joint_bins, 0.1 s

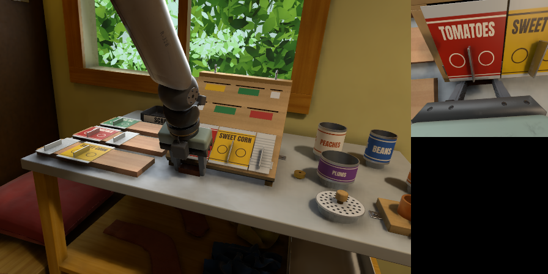R joints 3 61 -3 81 17 16 -20, 732 -51 17, 40 0 -92, 1 -100 0, 55. Torso joints 575. Base. Camera 150 -258 326, 90 27 -34, 31 -95 6

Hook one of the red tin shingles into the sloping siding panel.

130 124 130 137 128 123 126 104 128 128 128 128
